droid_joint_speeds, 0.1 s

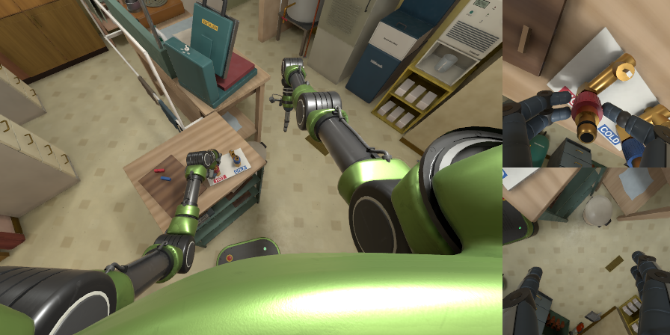R joints 10 57 20 1 -112 2, 689 -327 203, 10 -2 -100, 97 -21 10, 126, tips 0 -75 146, 12 74 147, -12 74 147. L joints -16 8 78 15 -48 157, 548 63 56, -1 0 -100, 83 -55 -1, 38, tips 0 28 129, 12 -27 131, -12 -26 131. Torso joints 831. Base. Camera 95 -16 956, 42 -10 -90, -23 -97 0

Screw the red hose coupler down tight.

[0.00, -0.02, 0.04, 0.00, -0.02, 0.00, 0.00, 0.000, 0.000, 0.000, 0.000, 0.000, 0.000, 0.000, 0.000, 0.000, 0.00, -0.01, -0.01, 0.01, 0.02, -0.01, 0.70, 0.000, 0.000, 0.000, 0.000, 0.000, 0.000, 0.000, 0.000, 0.000, 0.000, 0.000, 0.000, 0.00]
